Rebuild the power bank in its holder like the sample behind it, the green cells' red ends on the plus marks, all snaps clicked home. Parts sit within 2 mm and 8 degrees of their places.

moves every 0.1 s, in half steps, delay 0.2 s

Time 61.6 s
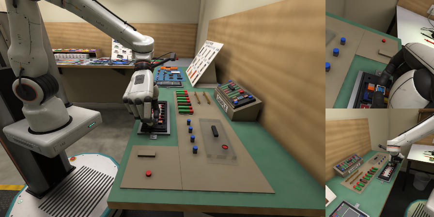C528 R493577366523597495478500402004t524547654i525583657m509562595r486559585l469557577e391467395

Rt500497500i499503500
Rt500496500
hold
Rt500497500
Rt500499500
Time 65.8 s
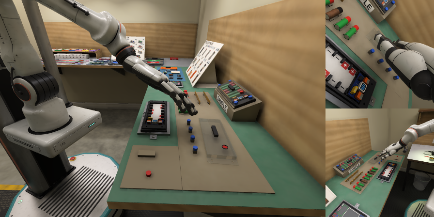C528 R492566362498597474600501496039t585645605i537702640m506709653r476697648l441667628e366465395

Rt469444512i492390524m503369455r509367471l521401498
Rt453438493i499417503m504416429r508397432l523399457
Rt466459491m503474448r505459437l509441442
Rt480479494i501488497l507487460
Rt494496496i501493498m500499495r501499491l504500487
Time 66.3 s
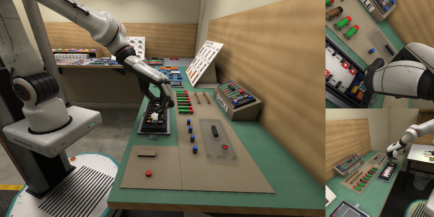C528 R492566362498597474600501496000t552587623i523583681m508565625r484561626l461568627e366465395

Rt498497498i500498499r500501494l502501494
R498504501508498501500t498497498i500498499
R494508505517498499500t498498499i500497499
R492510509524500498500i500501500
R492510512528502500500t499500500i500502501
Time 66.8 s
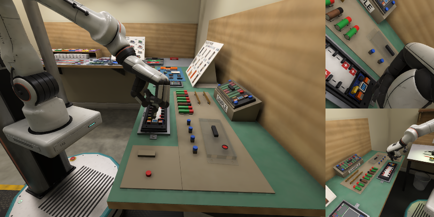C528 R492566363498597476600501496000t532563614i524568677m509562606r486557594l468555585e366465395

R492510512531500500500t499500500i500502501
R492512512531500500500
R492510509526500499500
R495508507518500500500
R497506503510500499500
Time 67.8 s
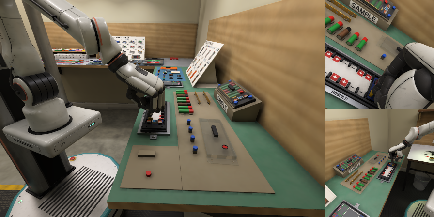C528 R488569370500600509600501496000t530563614i525568677m509562606r486557594l469555584e368465395

R497536497
R495544497501500502500i499501500
R493544498
Ri499506502
Ri498508503
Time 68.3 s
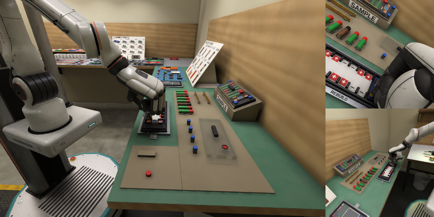C528 R489571370502599510600499496000t530563614i525563675m509562606r486557594l469555584e370465395

R489538499
R489526499i498509503
R492512499498500504500i498509503
R495500494i498509503
R495492488
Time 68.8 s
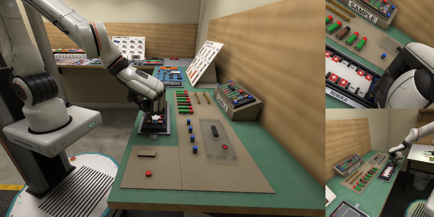C528 R489570370501599510600500496000t530563614i525565676m509562606r486557594l469555584e369465395

R496494477
R497502471i500497499
R498506478i501495499
hold
hold
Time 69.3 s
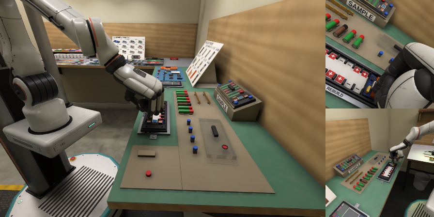C528 R487569366500600510600500496000t530563614i524572678m509562606r486557594l469555584e369465395

R500516497
R499530496
R499538496
R496542498
R493542498
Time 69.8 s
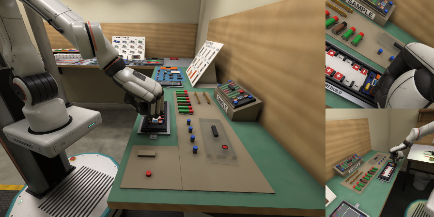C528 R488571365501600510600500496000t530563614i525565676m509562606r486557594l469555584e371465395

R492542499i499505502
hold
R490538501i498507502
R490526501i498510503
R493512501498498504500i498511504
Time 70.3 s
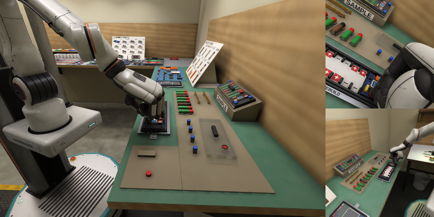C528 R488571365502599510600499495000t530562614i526562675m509562606r486557594l469555584e371465394

R500500500
R510490499i498510503
R524492501i498506502
R530496501i500498499
R521502500i500497499
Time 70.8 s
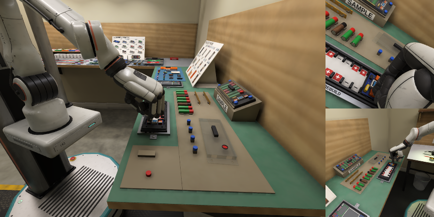C528 R488570365500599510600500496000t530563614i524572678m509562606r486557594l469555584e371465394

Ri501495499
Ri500497499
Ri501496499
Ri500499500
hold
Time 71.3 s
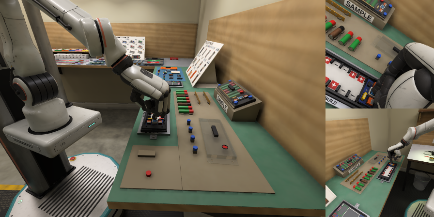C528 R492569366500600510600501496000t530563614i524569677m509562606r486557594l469555584e374465393

R500512497
R500524497
R500534497
R497540497
R495544497
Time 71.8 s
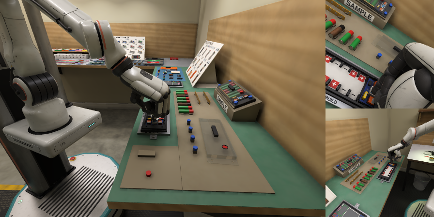C528 R493571366500600510600500496000t530563614i525566676m509562606r486557594l469555584e375465393

hold
Ri499505502
Ri499506502
R492536499i499508503
R492520499
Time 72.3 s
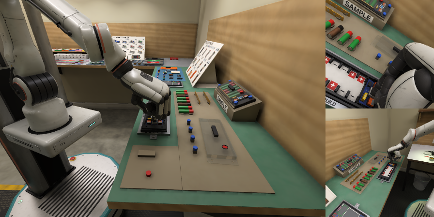C528 R494571366502599510600498496000t530562614i525563675m509562606r486557594l469555584e375465392

R496508498i498509503
R506496498i498508503
R517490496
R529494494i500502500
R528500493i500497499
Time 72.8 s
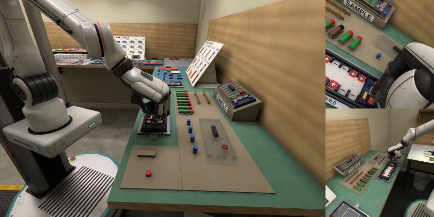C528 R494570366500600510600500496000t530563614i524571678m509562606r486557594l469555584e375465392

hold
R503502497i500501500
Ri500501500
hold
R500512497
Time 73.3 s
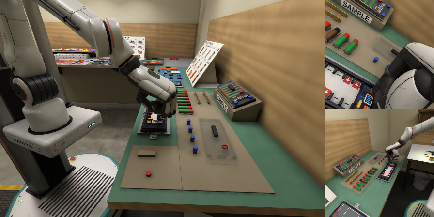C528 R498569365500600510600501496000t530563614i525566676m509562606r486557594l469555584e378465391

R500524497
R499534496
R497538497i499503501
R496544498i499503501
Ri499508503
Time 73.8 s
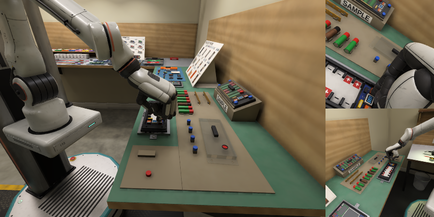C528 R498571365501600510600500496000t530562614i525563675m509562606r486557594l469555584e379465391

hold
Ri498510503
R492532499i498509503
R493516501
R496502498
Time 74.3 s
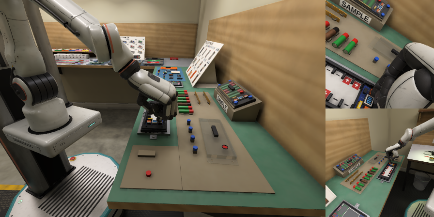C528 R498572365502599510600499496000t530561614i526562675m509562606r486557594l469555584e380465390

R496490498493500504500i498509503
R493484498483500501500i498509503
R487484497473500502500i499503501
R483488496467500501500i500497499
R483490496467500501500i501496499
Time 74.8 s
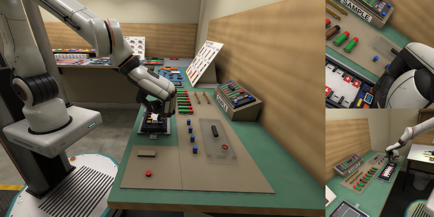C528 R496569364499600502600501496000t530563614i524572678m509562606r486557594l469555584e374465393

R485492494470498502500
R489496496476498502500
R495498497486500502500
R497502497493500501500
hold
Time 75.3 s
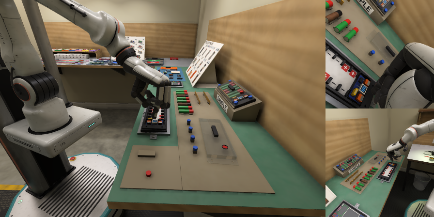C528 R492566362499597477600500496000t530563614i525568677m509562606r486557594l469555584e367465395

hold
hold
Rt500500503i499505501
Rt499499521i497524505
Rt495477552i496547506
Rt492438558i496564502
